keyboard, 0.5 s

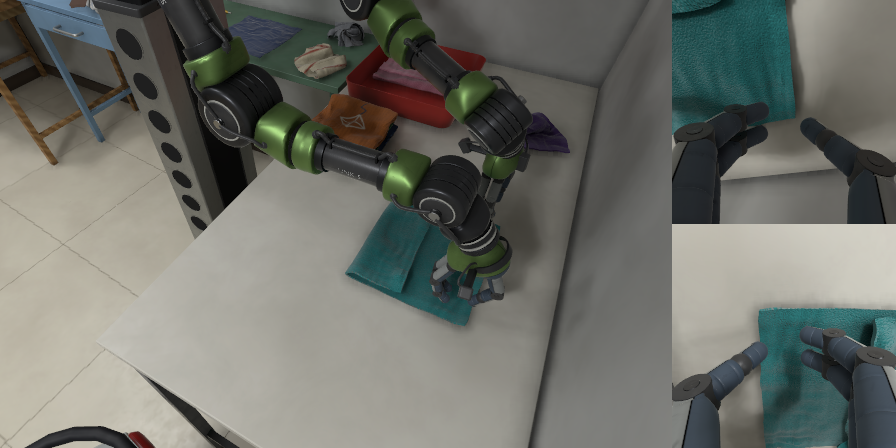R 216 599 356, 0 100 0, -93 0 37, 28, tips 0 -23 145, 12 22 146, -12 22 146. L 317 579 559, 9 99 -5, 67 -3 75, 28, tips 0 23 146, 12 -22 147, -12 -22 147. Base. Camera 659, 0 76 65, 100 0 0

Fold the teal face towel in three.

R> d3 f4 s1 L> d7 f12 s9 i4 e38 j3 x1
